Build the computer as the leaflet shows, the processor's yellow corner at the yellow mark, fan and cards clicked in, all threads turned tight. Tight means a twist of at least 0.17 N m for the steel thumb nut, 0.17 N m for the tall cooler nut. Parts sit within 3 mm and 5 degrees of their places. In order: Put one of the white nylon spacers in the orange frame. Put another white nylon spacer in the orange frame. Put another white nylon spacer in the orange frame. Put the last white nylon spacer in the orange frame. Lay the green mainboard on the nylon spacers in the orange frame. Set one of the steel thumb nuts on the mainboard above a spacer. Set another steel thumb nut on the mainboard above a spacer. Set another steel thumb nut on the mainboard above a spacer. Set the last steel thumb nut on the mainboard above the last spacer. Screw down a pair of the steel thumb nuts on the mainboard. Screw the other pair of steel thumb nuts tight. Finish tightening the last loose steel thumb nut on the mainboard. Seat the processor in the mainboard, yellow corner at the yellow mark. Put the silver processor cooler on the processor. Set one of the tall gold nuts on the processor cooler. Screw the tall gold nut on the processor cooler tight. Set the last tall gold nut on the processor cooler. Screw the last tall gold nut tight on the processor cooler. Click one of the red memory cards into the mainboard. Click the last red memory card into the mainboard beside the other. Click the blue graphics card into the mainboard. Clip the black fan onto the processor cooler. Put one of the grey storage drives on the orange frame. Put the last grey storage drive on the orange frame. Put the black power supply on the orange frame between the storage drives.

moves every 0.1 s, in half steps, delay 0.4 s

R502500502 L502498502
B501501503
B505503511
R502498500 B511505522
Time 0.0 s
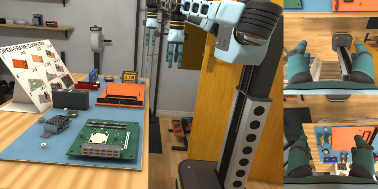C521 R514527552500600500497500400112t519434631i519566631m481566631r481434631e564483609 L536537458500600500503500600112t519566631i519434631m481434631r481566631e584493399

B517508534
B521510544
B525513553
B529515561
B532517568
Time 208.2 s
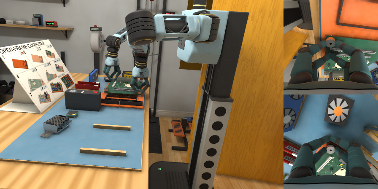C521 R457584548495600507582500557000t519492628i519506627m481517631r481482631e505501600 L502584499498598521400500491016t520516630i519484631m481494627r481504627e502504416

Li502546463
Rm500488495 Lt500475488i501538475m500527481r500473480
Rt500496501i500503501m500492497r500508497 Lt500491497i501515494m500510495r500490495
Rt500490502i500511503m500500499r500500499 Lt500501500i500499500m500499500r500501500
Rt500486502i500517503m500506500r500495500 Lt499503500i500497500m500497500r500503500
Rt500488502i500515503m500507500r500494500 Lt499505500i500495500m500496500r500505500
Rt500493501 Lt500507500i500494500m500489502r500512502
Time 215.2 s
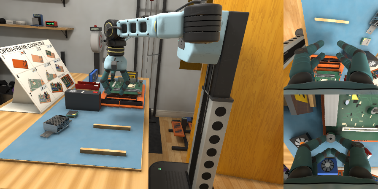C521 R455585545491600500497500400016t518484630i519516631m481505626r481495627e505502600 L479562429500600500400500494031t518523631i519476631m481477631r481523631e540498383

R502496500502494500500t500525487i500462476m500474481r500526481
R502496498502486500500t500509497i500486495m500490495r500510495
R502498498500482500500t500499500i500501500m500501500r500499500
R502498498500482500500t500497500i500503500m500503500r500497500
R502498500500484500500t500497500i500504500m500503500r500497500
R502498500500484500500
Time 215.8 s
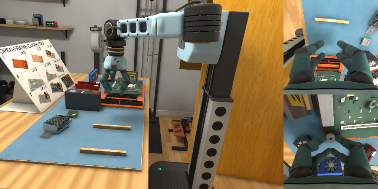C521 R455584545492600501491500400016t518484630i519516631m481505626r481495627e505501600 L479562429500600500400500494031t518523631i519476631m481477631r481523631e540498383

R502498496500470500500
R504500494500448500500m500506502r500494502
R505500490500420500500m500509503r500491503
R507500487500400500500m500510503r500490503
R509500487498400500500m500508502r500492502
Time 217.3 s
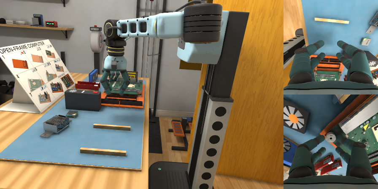C521 R456584541494600494573500432027t518478631i519521631m481522631r481478631e505503600 L479562429500600500400500494031t518523631i519476631m481477631r481523631e540498383

Rt500500499i500500499m500495500r500505500
Rt500503499i500498499m500498500r500502500
R502500502500502500500t500516494i500479491m500481492r500518492
R502500502500510500500t500528486i500462478m500466478r500534478
R500498504500526500500t500536478i500453464m500459465r500541466
R498498506500548500500t500533480i500455466m500468473r500532474
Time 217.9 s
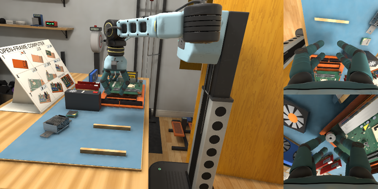C521 R456584541494600494574500433022t518481632i519519631m481516631r481484631e505503600 L479562429500600500400500494031t518523631i519476631m481477631r481523631e540498383

R497498508498568500500i500456467m500469475r500531475e496494494
R499498510498574500500
R499498508500570500500i500455466m500469474
R500498506500552500500
R502498504500532500500
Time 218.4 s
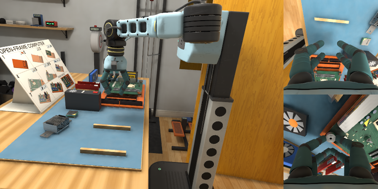C521 R455584542493600494565500424016t518484630i519516631m481504626r481495626e505503600 L479562429500600500400500494031t518523631i519476631m481477631r481523631e540498383

hold
hold
hold
hold
R502498502500522500500
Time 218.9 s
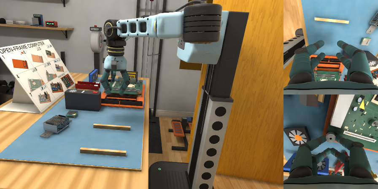C521 R455585543491600497527500404016t518484630i519516631m481504626r481495626e505502600 L479562429500600500400500494031t518523631i519476631m481477631r481523631e540498383

R502498506500546500500
R503498508500566500500
R503498510500568500500
R502498506500550500500
R504498504500528500500
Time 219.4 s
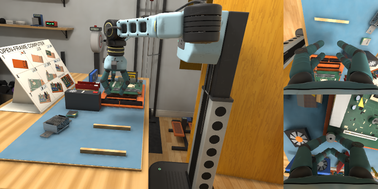C521 R455585544491600498519500402016t518484630i519516631m481504626r481495626e505502600 L479562429500600500400500494031t518523631i519476631m481477631r481523631e540498383

hold
L502500500
hold
hold
R502498498500492500500t501518492i500473487m500482489r500518489
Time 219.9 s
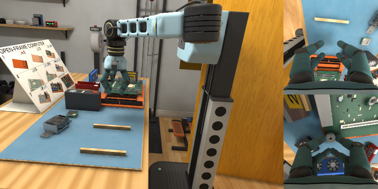C521 R455585545491600501484499401016t518484630i519516631m481504626r481495626e505502600 L479562429500600500400500494031t518523631i519476631m481477631r481523631e540498383

R502498496500486500500t500499500i500499500m500501500r500501500
R502498496500480500500t500498500i500502500m500502500r500498500
R502498496500480500500t500497500i500504500m500504500r500496500
R502498498500484500500t500498500i500504500r500496500
R502498498500484500500
R502500496500470500500i500501500
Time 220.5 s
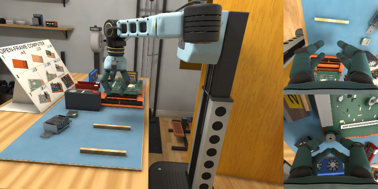C521 R454584545491600501486500401018t518483631i519517631m481505627r481494627e505502600 L479562429500600500400500494031t518523631i519476631m481477631r481523631e540498383

R504500494500448500500
R505500490500418500500t500500499e500498500
R507498487500400500500e498496498
R507498487500400502500m500504501r500497501 Le496494502
R507498489500414502500t500500501m500508502r500493502
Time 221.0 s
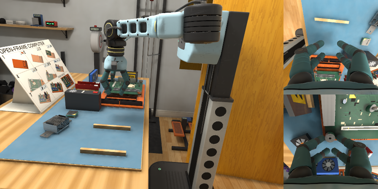C521 R454584544491600500500500400026t518479631i519521631m481509627r481490627e505502600 L479562429500600500400500494031t518523631i519476631m481477631r481523631e540498383

R506498494500442502500m500509503r500491503
R504500498500470500500i500501500m500508503r500492503
Rm500506502r500494502
hold
hold
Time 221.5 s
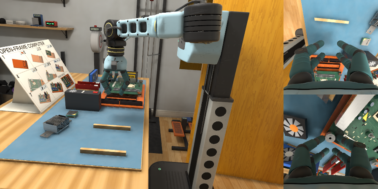C521 R455584542493600495559500419026t518479630i519521631m481512628r481487628e505501600 L479562429500600500400500494031t518523631i519476631m481477631r481523631e540498383

hold
R504498502t501505500i500495500m500496500r500504500
R504498502500498500500
Rt500503500i500495500r500504500
R504498502500500500500t500500499i500498500m500496500r500504500
Ri500500499m500496500r500504500
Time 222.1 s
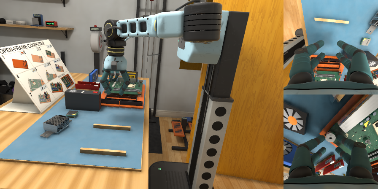C521 R456584541493600494569500427027t518479631i519522631m481521631r481479631e505502600 L479562429500600500400500494031t518523631i519476631m481477631r481523631e540497383

R502498504500508500500r500504500
R500498506500532500500t500509498i500489496m500492497r500509497
R497498510500560500500t500522491i500469485m500474486r500526486
R497498512500582500500t500531483i500456470m500462471r500538471
R497498512500586500500t500532480i500455465m500466471r500534471
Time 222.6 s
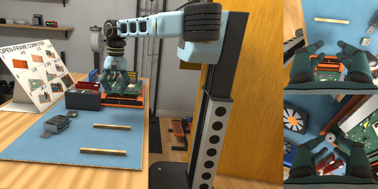C521 R456584541494600494569500428023t519480631i519519631m481515631r481485631e505502600 L479562429500600500400500494031t518523631i519476631m481477631r481523631e540497383

R499498510500564500500t500532481i500454465m500467472r500533472
hold
hold
hold
hold
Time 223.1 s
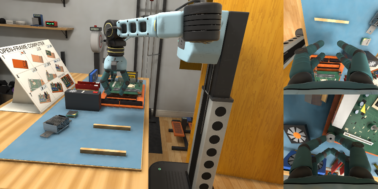C521 R455584543492600497530500405016t518484630i519516630m481505626r481495627e505502600 L479562429500600500400500494031t518523631i519476631m481477631r481523631e540497383

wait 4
R502496502
hold
hold
R502496504500526500500
R503496508500550500500
R503496512500568500500
R503496512500570500500
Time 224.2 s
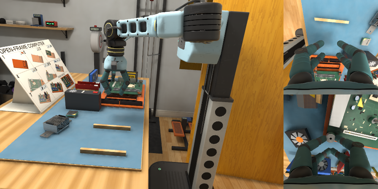C521 R455584544491600498521500402016t518484630i519516630m481505626r481495627e505502600 L479562429500600500400500494031t518523631i519476631m481477631r481523631e540497383

R503496508500552500500
hold
hold
R502496502
hold
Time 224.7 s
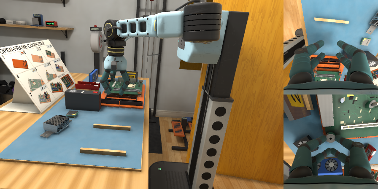C521 R455584545491600501485499401016t518484630i519516630m481505626r481495627e505502600 L479562429500600500400500494031t518523631i519476631m481477631r481523631e540497383

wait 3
Ri499454464
hold
hold
Rt500517492i499473486m500481488r500519488 L496502522500484500500
R502492502t500501500i500501500m500499500r500499500 L485508543502466500500
R506472502500494500500t500498500i500502500m500502500r500498500 L475514570502448500500
R510452503500484500500t500496500i500504500m500504500r500496500 L468518584502436502500
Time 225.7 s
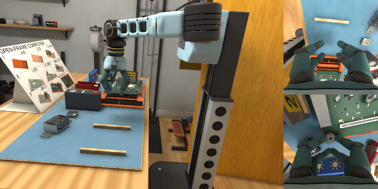C521 R455584546491600502477500403016t518484630i519516630m481505626r481495627e505502600 L479562429500600500400500494031t518523631i519476631m481477631r481523631e540497383

R520446503500462500500t500494500i500505500m500510501r500490501 L467518597504428502500e417482548
R528450504502440500500t500496501m500512503r500488503e513472519 L465518601504424504500
R534458502502424500500t500498501i500503500m500512503r500488503 L465520601504422504500
R536462504500418498500m500509502r500492502 L463520601504422504500
R538470503500416498500t501499500m500506501r500495501 L463520601504422504500
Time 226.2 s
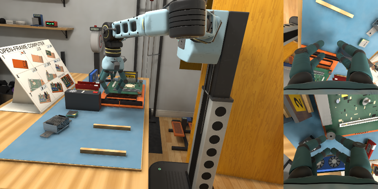C521 R455581546491600501480499402021t518482630i519519631m481507627r481492627e506500601 L475564438500600501405500470031t518523631i519476631m481477631r481523631e531496387

R538476503500416498500m500504501r500497501 L463520603504422506500
R536482502500416500500m500502501r500498501 L463520601502422506500
R536488502500416500500 L463520601502424506500
R536494502500416500500 L463520601502424506500
R536498504502416500500e511498513 L463520601502424506500e447512598
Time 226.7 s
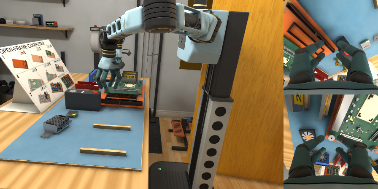C521 R462571546491600497536500407030t518477631i519523631m481522630r481478630e510496607 L466569460497600502439500421031t518523631i519476631m481477631r481523631e514493399

R536498502502416500500e511496511 L465520599502424506500e453510599
R536498502500416500500 L466520595502428506500
R536498502500416498500 L473522576500440506500
R536498502500416500500 L480524556500456504500
R536500500500416500500 L490518531
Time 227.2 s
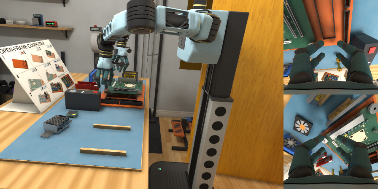C521 R469570547494600493583501444030t519477631i519523631m481523631r481477631e514495612 L458574481494600500489499401031t518523631i519476631m481477631r481523631e501496417

R538500497500416500500
R538500497502418500500 L500502502
R538498499502418500500e504494504 L502500498502498502500
R536498502502416500500
R536498502500416500500
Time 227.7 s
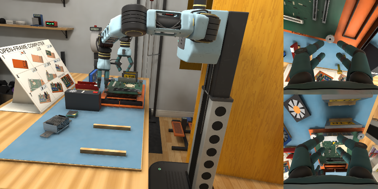C521 R476570547499600491600501501030t519477631i519523631m481523631r481477631e516496614 L453578494493600497524499403031t518523631i519476631m481477631r481523631e495499433

R536498500500416500500
R536500500500416500500
R536500500500416498500
R536500500502416498500
R536498500500416500500
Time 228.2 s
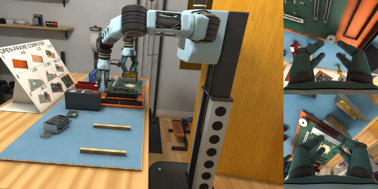C521 R483570547504600493585501553030t519477631i519523631m481523631r481477631e518495616 L453579494492600498525500403031t518523631i519476631m481477631r481523631e495499433

R538498499500416500500e500494500
R536500500500416500500
R536502500500416500500 L502498500
R536504500500416500500
R536508500500416500500
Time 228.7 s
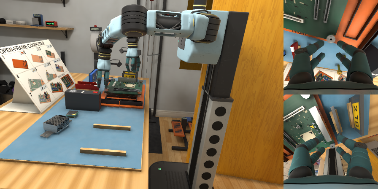C521 R491570547508600497534500594030t519477631i519523631m481523631r481477631e518496616 L453579494492600498525500403031t518523631i519476631m481477631r481523631e495499433

R538514499502416500500
R538518499502416500500e494504494
R538522499502418500500e494502496
R536524500500422500500e493500492
R530528500500436498500e494504496
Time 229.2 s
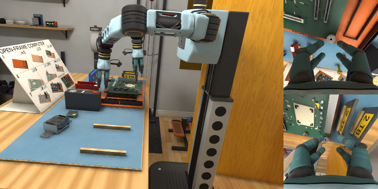C521 R497570548508600501480500598030t519477631i519523631m481523631r481477631e518496616 L453579494492600498525500403031t518523631i519476631m481477631r481523631e495499433

R522528500500452500500e493512492
R514522499500472500500e496512498
Re498506500
hold
hold
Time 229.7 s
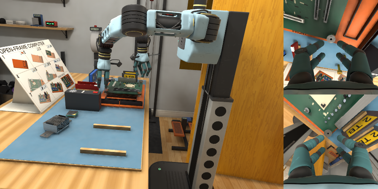C521 R505576548506600506427500569030t519477631i519523631m481523631r481477631e517496615 L453578494492600498525500403031t518523631i519476631m481477631r481523631e495499433

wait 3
R502500498 L502500498
R502502496
hold
R502500498 L502498498
L502498498
hold
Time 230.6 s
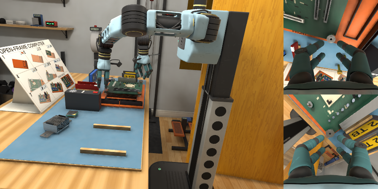C521 R506578548505600507422500562030t519477631i519523631m481523631r481477631e517498615 L453578494492600498525500403031t518523631i519476631m481477631r481523631e495499433

hold
R502508498 L506508500500498500500
R502518498 L508516499500496502500
R502524498500502498500 L508524499500494502500
R502524498t500505500i500496500m500495500r500505500 L506524498500494500500t500494500i500506500m500505500r500494500
R502518498t500509500 L504518498500494500500
R502512498500502500500t500504500i500496500m500495500r500505500 L502512498t500494500i500506500r500494500
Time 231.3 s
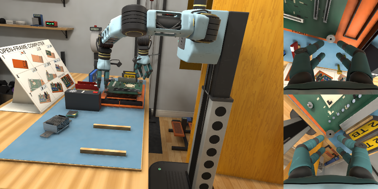C521 R506579548505600507422500562030t519477631i519523631m481523631r481477631e516498615 L453579494492600498525500403031t518523631i519476631m481477631r481523631e495499433

R504508500500504502500t500499500i500496500m500495500r500505500 L502506500500502500500t500499500i500506500m500505500r500494500
R504504500500512502500i500496500m500495500r500505500 L500504502500510500500i500501499
R506502498500532500500t500503499i500498499m500498499r500503499 L500502504500528500500t500497499i500503499m500501500r500498499
R507500491500558500500t500508498i500493497m500494497r500506497 L500502506500548500500t500493497i500508497m500504498r500495497
R509500487500594500500t500509497i500490496m500492496r500509496 L503500510500578500500t500490497i500513496m500509497r500490496e498500504
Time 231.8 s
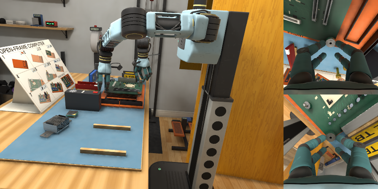C521 R506583547506600507422501563023t519481631i519520631m481520631r481481631e515500614 L454583494492600497529500404022t518519631i519480631m481480631r481519631e495501434

R509498481500622500500t500509497i500489496m500491496r500509496 L503500514500602500500t500489497i500515495m500511496r500489496e500500502
R507498479500642500500 L507498518500618500500t500490497m500508497e502502498
R502498478500650500500i500489496m500497499 L509498517500626500500r500496498e500506500
R498498478500654500500 L513498515500628500500e500506500
R494498478500650500500 L517498513500628500500
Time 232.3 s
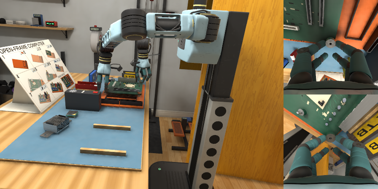C521 R507584546507600505444500583019t519482631i519517630m481512629r481489629e516502614 L453584495492600500505500400020t518518631i519481631m481487630r481511629e495502434

R491498483500634500500e504510504 L519498511500628500500
R491498489500606500500t500506499i500492498r500501500 L521500507500626500500
R498498496500542500500t500502499i500497499m500499500 L520500503500612500500
R504498504500476502500t500499500i500501500m500501500r500499500 L516498501500588500500t500493497i500511496m500502499r500498499
R511498511500414502500t500497500i500503500m500503500r500497500 L508498499500530500500t500498499i500504499m500501500r500499500e498500504
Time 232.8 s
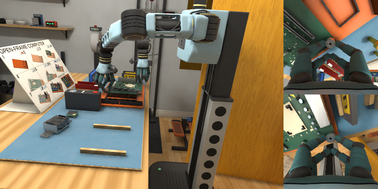C521 R507584542508600496544500590018t519483630i519517630m481507627r481493627e517505615 L455584499494600506426500432019t518517631i519481631m481492628r481506627e495503434

R511498515500376502500m500503500e491484493 L498498496500470500500t500501500i500499500m500499500r500501500e502494500
R509500517502356500500 L489498493500412502500t500503500i500497500m500497500r500503500
R505498520502348500500i500499500 L485498491500376502500t500504500i500495500m500495500r500505500
R502500522502346500500i500499500m500503501r500497501 L483500487500356500500e498494506
R497498520500348500500t500504501i500497501m500504504r500496504 L485500485502348500500i500499500m500493502r500509502e498492506
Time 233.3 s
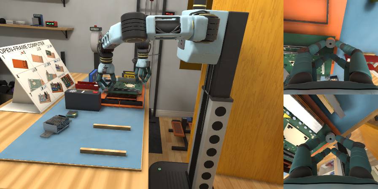C521 R507584541507600494563500578022t519480631i519519630m481508627r481492627e517505616 L458584500500600508400500496020t518518631i519481631m481492628r481506627e495505433

R495500518500366500500i500497501 L489498481500346500500m500493502r500509503e498486506
R493498513500394500500t500499500i500496501 L492498478500348502500t500495500i500506500m500499503r500503503
R498498504500458500500t500502499i500498499r500499500 L499498480500364502500m500501502
R504498496500524500500t500506498i500494498m500495498r500505498e498498496 L501498484500394502500t500495500i500506500
R509498487500586500500t500510497i500489496m500490496r500510496 L501498492500458500500t500499500i500502499m500499500r500501500
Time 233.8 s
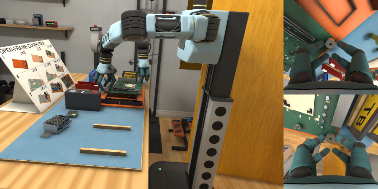C521 R507584546508600503462500593024t519480631i519519631m481512628r481488628e516502614 L455584498494600505434500425029t518522631i519477631m481487628r481511628e495503433

R509500481500624500500t500510497i500487495m500489495r500511495 L502498502500524500500t500496498i500507497m500504498r500496498
R507498479500644500500 L505500512500586500500t500492497i500511495m500509496r500491496e500504500
R502498478500652500500t500509497i500486495m500495498r500505498 L507500518500624500500t500491497i500514495m500512496r500488496e500502500
R498498478500654500500 L511498519500644500500r500491497
R494498478500652500500t500507498i500490497m500497499r500503499 L515498517500652500500
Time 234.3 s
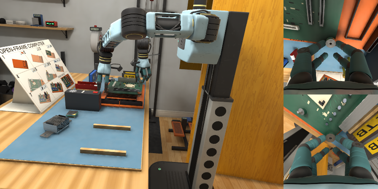C521 R507583546507600505442500582019t519482631i519517631m481511630r481490629e516501614 L453584495491600498514500401021t518519632i519481632m481485631r481515631e495502434

R493498482500636500500t500502499i500497499m500499499r500501499e504512502 L519498515500654500500
R491498487500612500500t500499500i500501500m500501500r500499500e502506502 L521498511500652500500t500494498i500510497m500502499r500498499e500512500
R493498492500572500500t500497500i500503500m500503500r500497500 L521498507500636500500t500498499i500503499m500501499r500499499e498506504
R498498496500538500500t500496500i500505500m500505500r500495500 L518498503500614500500t500501500i500499500m500499500r500501500
Rm500504500r500496500 L514498499500574500500t500503500i500497500m500497500r500503500
